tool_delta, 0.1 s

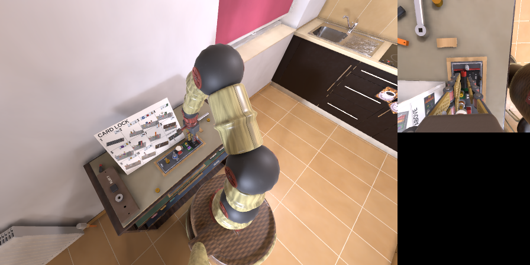R -41 839 488, 0 100 0, 67 0 -74, 17. Base. Camera 901, 0 84 54, 100 0 0

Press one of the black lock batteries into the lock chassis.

R500500499500500500489 B500500500
